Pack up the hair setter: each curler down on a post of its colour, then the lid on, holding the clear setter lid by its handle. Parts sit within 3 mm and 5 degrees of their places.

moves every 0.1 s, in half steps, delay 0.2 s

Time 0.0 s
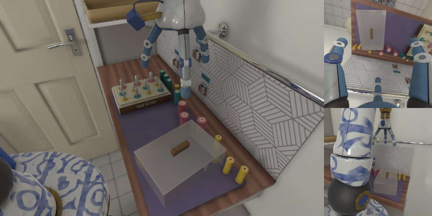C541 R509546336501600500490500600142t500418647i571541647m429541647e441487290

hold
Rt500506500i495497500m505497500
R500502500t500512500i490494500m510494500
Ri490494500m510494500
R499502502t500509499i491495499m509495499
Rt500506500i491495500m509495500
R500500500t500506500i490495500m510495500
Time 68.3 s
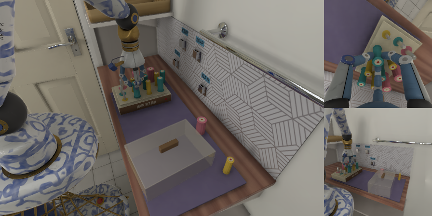C541 R471600401498600500463499593021t500481645i516509646m484509646e431492348

Rt500499500i501501500m499501500
R500502500t500498500i502501500m499501500
Rt500498500i502501500m498501500
R500500500t500497500i503501500m497502500
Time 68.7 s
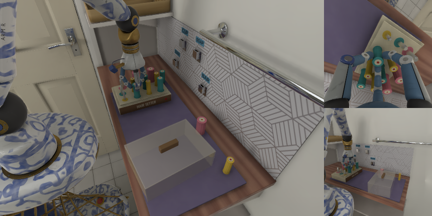C541 R471601401498600500463499593025t500479646i517510646m482510646e432492348

hold
Rt500498500i503502500
R500494500t500498500i503502500m498501500
R500478500
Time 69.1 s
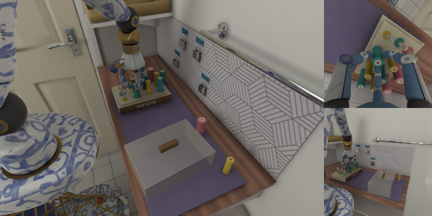C541 R471601401498600500463499593031t500476646i520511646m479512646e432492348

R503460495
R516444477501502498500t500499501
R534442457501504496500t500496501i503502501m496502501
R553462442501506496500m496502500
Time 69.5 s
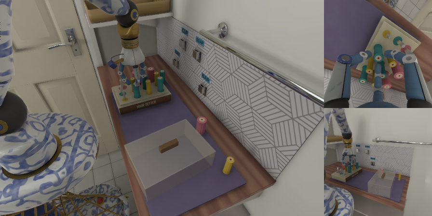C541 R472593399499600501463499593034t500475646i522512646m478512646e428490345

R567488435501506496500
R575504435501504496500
R577512438501504496500t500499500i501501500
R578518442501506496500
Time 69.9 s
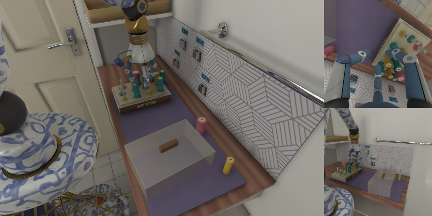C541 R486588386501600502467499594042t500471647i525514647m475514646e428489340

R580522447502506494500
R582524449502504494500
R583524452502504494500
R587526455500506494500
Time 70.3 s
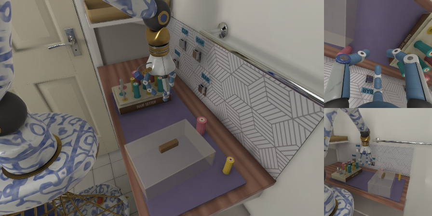C541 R503593374504600503470498595043t500471647i525515647m474514646e437493338

R586528457500506494500e551532501
R587530461502504494500
R582528466502504494500
R565524474502504494500
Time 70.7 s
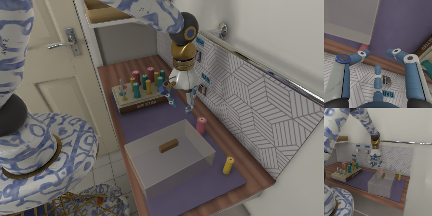C541 R519598365507600503473499596043t500470647i525515647m474514646e446498337

R543518487501504496500
R520508495
R507502498
hold
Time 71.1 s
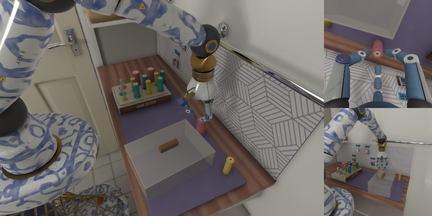C541 R532603360509599504476499597043t500470647i525515647m474514646e456506336

R500500500501500498500
hold
hold
R499508502
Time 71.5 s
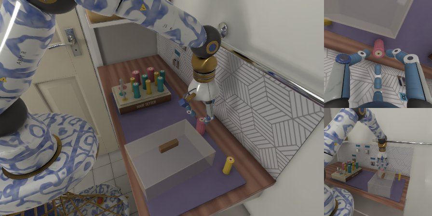C541 R532603360510599504476499597043t500470647i525515647m474514646e456505336

R499520502
R500534500
R498542499t500504500i497498500m502499501
R498532499t500506500i495497500m504498501
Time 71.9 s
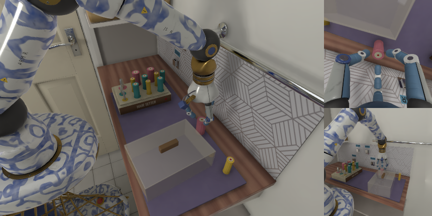C541 R532607360510599504476499597043t500470647i525515647m474514646e457507336

R500516500m504498500
Rt500506500i495497500m505497500
Rt500502499i497498499m504498499
R500500500t500506497i492495496m509495496
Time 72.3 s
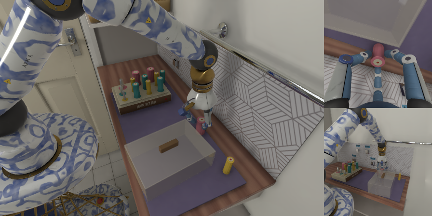C541 R532612360510599504476499597034t500476647i521512647m477513647e459508336

Rt500511495i486492493m514492493
R498496499t500513495i484491492m517491492
R498480501i484492492
R493460504t500512495m515491493
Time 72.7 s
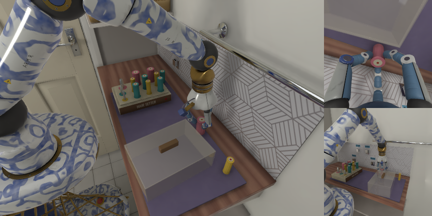C541 R532612360510599504476499597028t500479646i519510646m480511646e459508336

R474442518498498501500
R454432533
R438436546499496502500
R428446551499496504500
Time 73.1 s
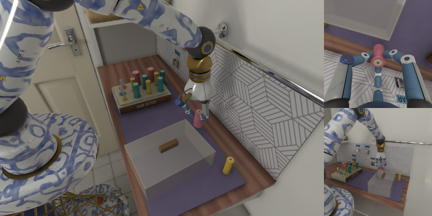C541 R528602363510599503475499597028t500479646i519510646m481512646e455505337

R423456556499496504500
R420462557499496504500
R420468557499496504500
R420470559499496504500
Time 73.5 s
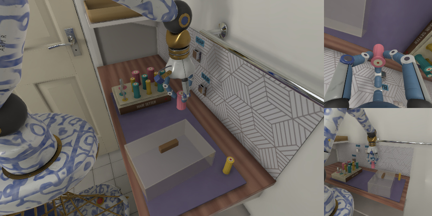C541 R513591374509600503473500596028t500479646i519510646m481512646e443496339

R418474559499496504500
R418478559499496504500
R418480559499496504500i483492492m514490493
R418482559498496506500
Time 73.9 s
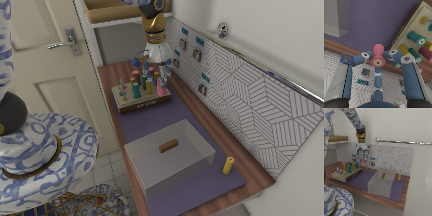C541 R495585387507600502470500595028t500479646i519510646m481512646e432491341

R418484559499496504500
R417488561499496504500
R416490560499496504500
R417496561499496504500
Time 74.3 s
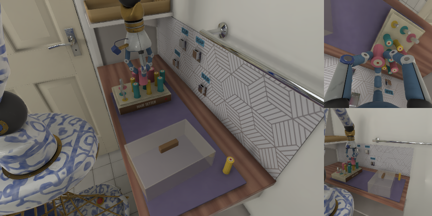C541 R478582401505600501468500595028t500479646i519511646m480511646e425489343

R418504559499496504500
R421512555499496504500
R441522542499496504500
R467526524
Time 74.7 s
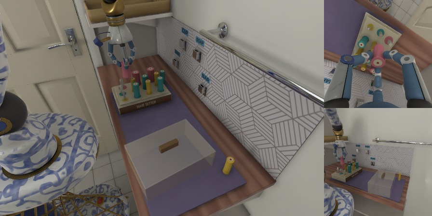C541 R458582415502600500464501593028t500479646i519511646m480511646e421489348

R487516509501498502500
R497504503
hold
hold
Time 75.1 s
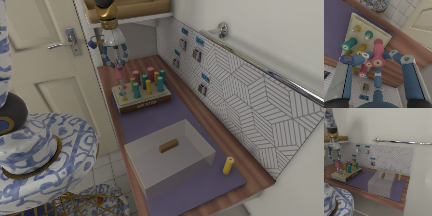C541 R453586419501600500463500593028t500479646i519511646m480511646e422490351

hold
R499508498501500496500
R497516497504500493500
R497520497503500495500
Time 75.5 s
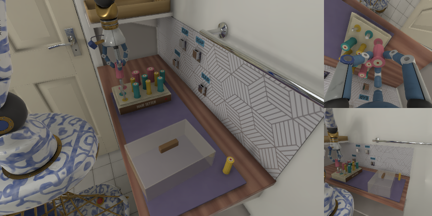C541 R453586419501600500463500593028t500479646i519511646m480511646e423490351

R499524498
R500530500
R498532499
R499532498
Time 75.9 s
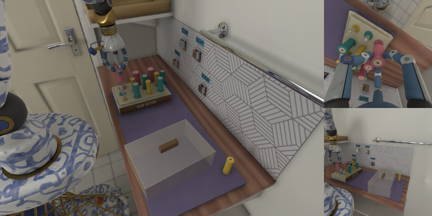C541 R453592419504600502463500593028t500479646i519511646m480511646e423491352

R499530498
R498524499
R498518499t500509497i488494495m511493495
R498512499t500503499i496498499m504498499
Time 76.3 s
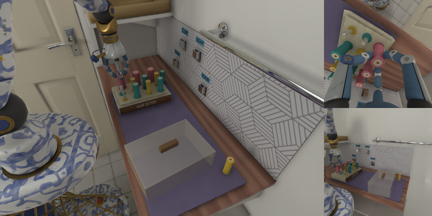C541 R453599418504600502463500593028t500479646i519511646m480511646e425492354

R499506498t500499500i501500500m499500500
Rt500499500i501501500m499501500
R500502500t500498500i501501500m499501500
Rt500498500i502501500m498501500
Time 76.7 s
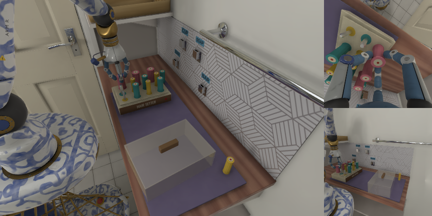C541 R452600418504600502463500593031t500478646i520511647m479512646e425492354

Rt500495500i504502500m496502500
Rt500495500i504502500m496503500
Rm498502500
R500498500t500498500i502501500
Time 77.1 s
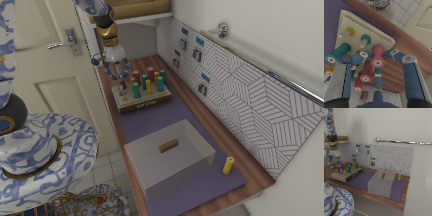C541 R452601418504600502463500593039t500473646i523513647m475514646e425492354

R500486500
R500468500
R507444504500504500500
R519424513500508500500t500501500i499499500
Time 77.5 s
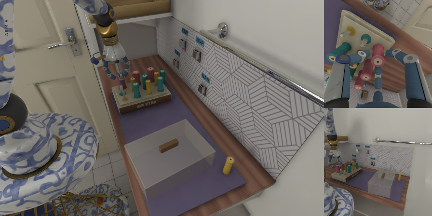C541 R452599418504600502463500593042t500471646i525514647m475515646e425492354

R538432529499510502500i498499500m501499500
R561458543498510501500t500505499i493496498m506496498
R577486552498510501500t500502500i498499500m502498500
R581502553499512502500t500503499i495498498m504498499
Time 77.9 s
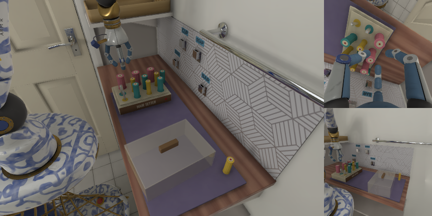C541 R460584424504600501469500595039t500473646i523513646m476514646e426493354

R582514551500512500500t500499501i502501501m499501501
R582524549500512500500
R580534548502512501500t500499501
R579540546502510501500
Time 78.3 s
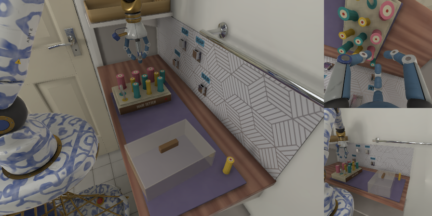C541 R476585433502600500477501597034t500474646i521512646m478513646e436500363

R572548542500510500500
R566558538500512500500
R549558528501510498500
R527550515502508499500
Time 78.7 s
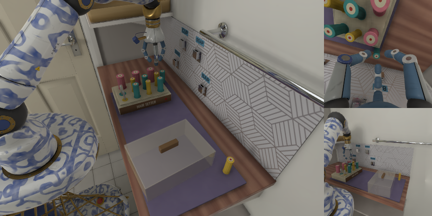C541 R494596443500600499486501599036t500474647i523513647m477513646e449520377

R511530507
R504512501
hold
hold
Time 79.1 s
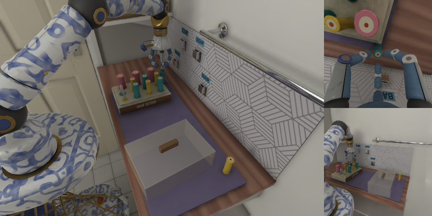C541 R497603446501600500489500599036t500474647i523513647m477513646e452526379

R500510500
R500522500
R500532500
R500534500t500503500i497499500m502499500
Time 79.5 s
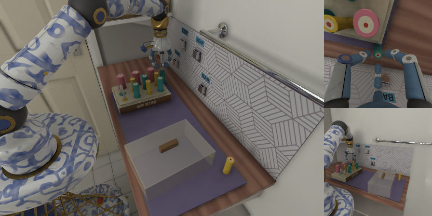C541 R497606446501600500489500599036t500474647i523513647m477513646e452526380

R500524500500502500500t500506500i495498500m504498500
R501512498
R501506498t500506500i495497500m504498500
R500502500t500504500i496497500m504498500
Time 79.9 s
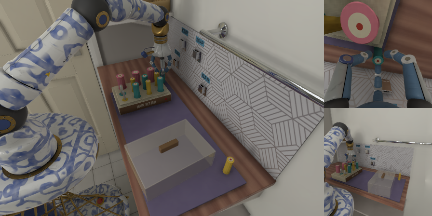C541 R497611446501600500490500600029t500478647i519511647m480512646e453528380

Ri497498500m504498500
Rt500503498i496498498m503498498
R500496500t500508496i490495495m508495496
R500480500t500511494i487493492m512493493
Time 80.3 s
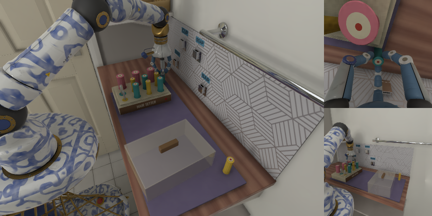C541 R497611446501600500490500600024t500481647i517510647m482511647e453528380

R500458500500498500500t500511495i486492492m513492493
R501430498500494500500t500511495i485491492m515491492
R499410498500492500500t500511495
R489402493500492500500
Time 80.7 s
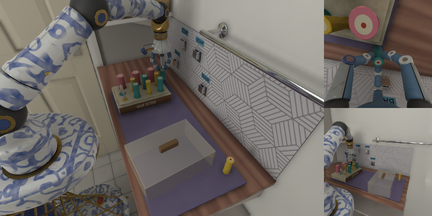C541 R497605446501600500489500599021t500483646i516509646m483510646e452527380

R477406484498490499500i485492492
R459422468498490499500
R440438453499490502500
R430458444499490502500
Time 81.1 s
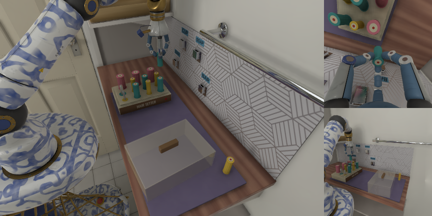C541 R492583442502600500481500598021t500483646i516509646m483510646e447515374

R425474439500490500500
R423486434499492502500
R424494430499492502500
R425504430498490501500
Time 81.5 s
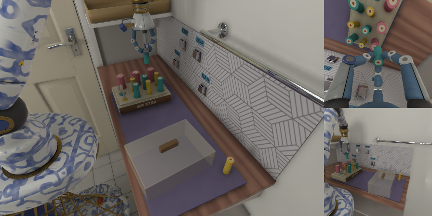C541 R476577429502600501475500597021t500483646i516509646m483510646e435499360

R427512431498490501500
R432522430498490501500
R440532430499490502500
R456534447499492502500
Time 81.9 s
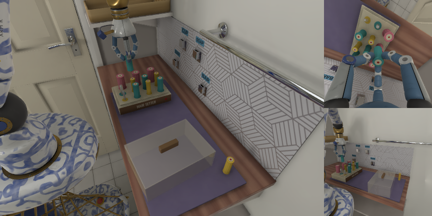C541 R461579414502600500468500595021t500483646i516509646m483510646e422489348

R476530467498494501500
R490520485
hold
hold
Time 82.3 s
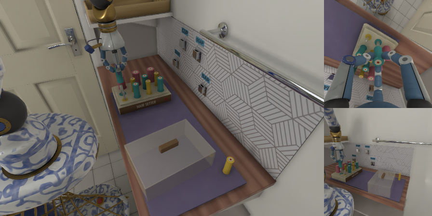C541 R455585407501600500463500593021t500483646i516509646m483510646e417487343

hold
R500508500
R498518499
R498522499
R500524500
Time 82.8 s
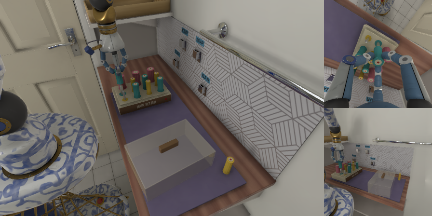C541 R454586406501600500463501593021t500483646i516509646m483510646e417487344

R500528500
R500532500
R501532498
R501530498
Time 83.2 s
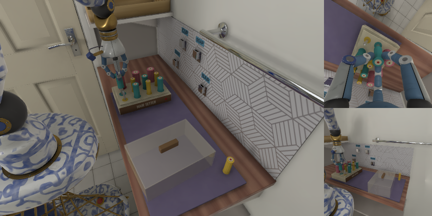C541 R454592406501600500463501593021t500483646i516509646m483510646e420488345

R501526498
R500518500t500508496i488495494m511493494
R500510500t500503499i496498498m504498498
R501506498t500499500i501500500m499500500
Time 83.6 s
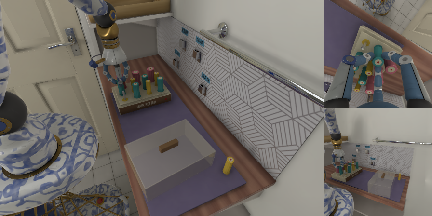C541 R454599406501600500463501593021t500483646i516509646m483510646e423490347

Rt500499500i501500500m499501500
Rt500498500i502501500m499501500
Rt500498500i502501500m498501500
Rt500496500i504502500m497502500
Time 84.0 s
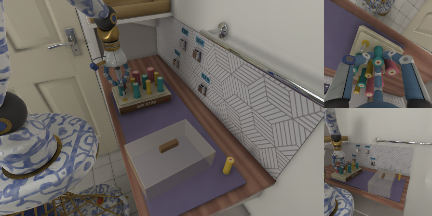C541 R454600406501600500463501593025t500480646i518510646m481512646e423490348

Rm497502500
Rt500496500m498501500
R500490500i502501500
R500470500t500498500
R514450487502498501500
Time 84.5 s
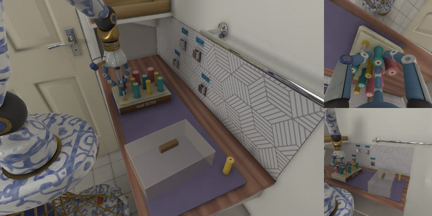C541 R454600406501600500463501593033t500476646i521512646m478513646e423490348

R538440465502494499500t500499500
R558446445502494499500
R571462434501494498500t500503499i495497498m504497499
R579476430500494500500t500501501i499499501m500499501
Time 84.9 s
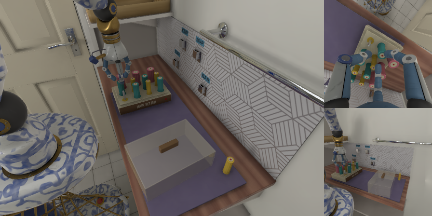C541 R460589401502600501461499592035t500475646i522513646m478513646e418487341

R579484430500494500500t500502500i497499500m502498500
R579488428501494498500t500506498i492496497m508496497
R580492426501494496500t500502499i498499499m502499499
R580498426502494499500t500500501i502501501m499501501
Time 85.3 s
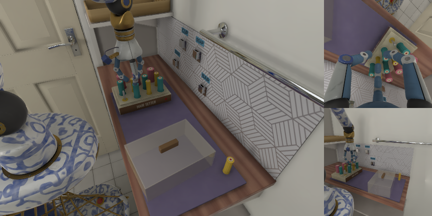C541 R476584386501600502457499590031t500476646i520511646m480512646e419487337

R579500428502494499500
R580502426501494498500t500498501
R578504426501494496500
R577506430501494496500
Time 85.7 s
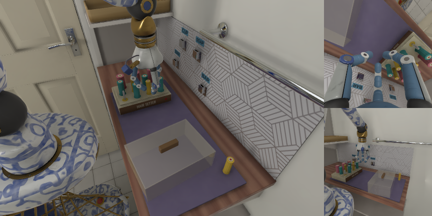C541 R491584372502600504453497588028t500478646i519511646m481511646e424488335

R579508428501494498500
R579512428501494498500
R579514428501494496500e554526485
R579516428503494497500e556530484
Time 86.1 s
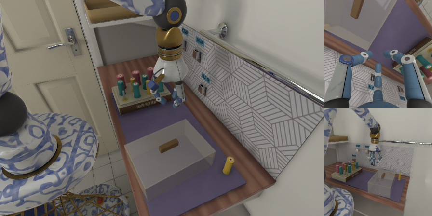C541 R508585356503600505449497586030t500477646i520512647m480512647e434491332

R579518430502494499500
R577522430501494498500
R577528430501494496500
R574534433503494497500
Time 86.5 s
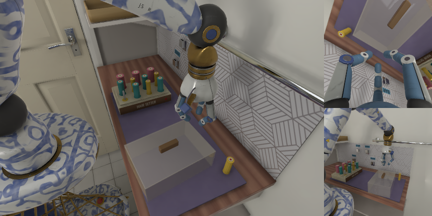C541 R525588340503600507445496583030t500477646i520512647m480512647e447498327

R571544434503494497500
R557548449501494496500
R535546470
R518534488501498498500
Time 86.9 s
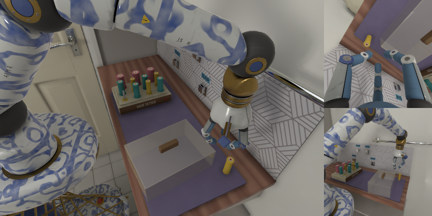C541 R542597323504600509440495580030t500477646i520512647m480512647e463513319

R505516497501498498500
hold
hold
hold
